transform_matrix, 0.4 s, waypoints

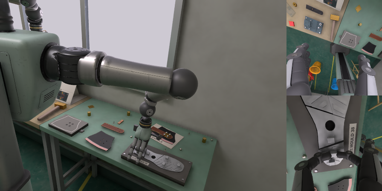R 269 -454 36, -10 2 -99, -96 28 10, 11, tips 0 -16 129, 23 86 142, 0 13 130, -23 89 140. L 446 190 395, 0 0 -100, 0 -100 0, 126, tips 0 76 145, 23 -74 147, 0 -74 147, -23 -74 147. Base. Camera -495 -558 701, 90 14 -42, 19 -98 8
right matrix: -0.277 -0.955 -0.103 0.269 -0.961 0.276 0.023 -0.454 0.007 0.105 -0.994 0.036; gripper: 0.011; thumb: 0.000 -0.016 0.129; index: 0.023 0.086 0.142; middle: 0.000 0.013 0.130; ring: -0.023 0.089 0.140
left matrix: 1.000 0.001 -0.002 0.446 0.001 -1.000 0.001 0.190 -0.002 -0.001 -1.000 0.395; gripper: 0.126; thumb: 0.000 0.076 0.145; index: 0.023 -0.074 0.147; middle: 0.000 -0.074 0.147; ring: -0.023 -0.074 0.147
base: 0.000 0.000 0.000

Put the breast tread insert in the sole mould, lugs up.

right matrix: -0.277 -0.955 -0.102 0.270 -0.961 0.277 0.023 -0.453 0.006 0.104 -0.995 0.030; gripper: 0.000; thumb: 0.000 -0.001 0.119; index: 0.023 0.088 0.140; middle: 0.000 -0.010 0.114
base: 0.000 0.000 0.001
